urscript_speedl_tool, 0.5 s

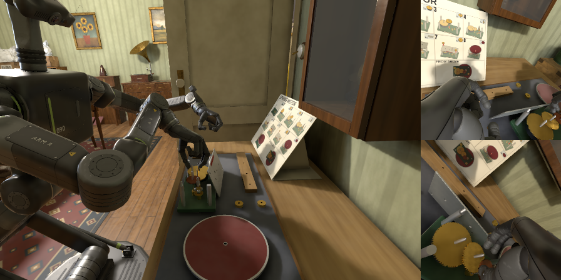R -63 309 611, 7 97 -25, 100 -7 0, 26, tips 15 26 125, 24 67 125, 6 67 125, -10 40 66, -22 39 59. L -16 272 841, -16 57 -80, -98 -1 19, 13, tips 17 -27 106, 17 -66 108, 6 -43 75, -10 -40 66, -21 -39 60. Base. Camera 431, -1 35 94, 100 3 0

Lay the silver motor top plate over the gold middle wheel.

speedl(in_tool([0.058, 0.064, -0.036, -0.29, 0.26, 0.18]), a=5) # right
rq_move(207) # right
set_thumb([0.002, 0.010, -0.001]) # right
set_index([0.000, -0.002, 0.000]) # right
set_middle([0.000, -0.005, 0.000]) # right
set_ring([0.000, 0.000, 0.000]) # right
set_little([0.000, 0.000, 0.000]) # right
speedl(in_tool([0.000, 0.000, 0.000, 0.00, 0.00, 0.00]), a=5) # left
rq_move(221) # left
set_thumb([0.000, 0.000, 0.000]) # left
set_index([0.000, 0.000, 0.000]) # left
set_middle([0.000, 0.000, 0.000]) # left
set_ring([0.000, 0.000, 0.000]) # left
set_little([0.000, 0.000, 0.000]) # left
set_base([0.000, 0.000, 0.000])
